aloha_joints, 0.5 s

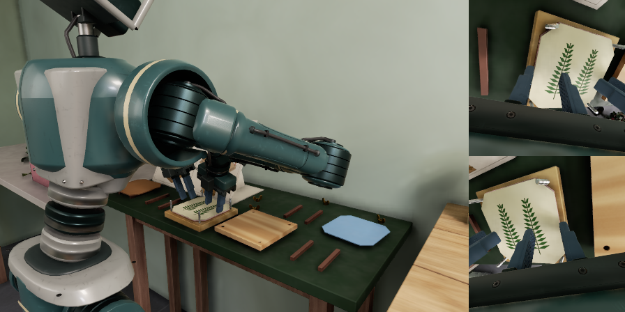R joints 64 33 -87 124 -124 76 95, 347 -19 55, 17 29 -94, -4 -95 -30, 37. L joints 56 48 -77 128 -119 75 76, 354 101 54, 14 -29 -95, -4 -96 29, 38. Torso joints 407. Base. Camera -321 -657 434, 74 62 -25, 64 -77 -2
[0.985, 0.844, -1.347, 2.229, -2.074, 1.305, 1.318, 0.34, 1.125, 0.572, -1.525, 2.166, -2.166, 1.319, 1.658, 0.34, 0.407, 0.000, 0.000, 0.000]

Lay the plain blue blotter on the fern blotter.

[1.052, 0.876, -1.308, 2.311, -2.045, 1.339, 1.365, 0.34, 1.232, 0.488, -1.507, 2.199, -2.128, 1.478, 1.770, 0.34, 0.406, 0.000, 0.000, 0.000]
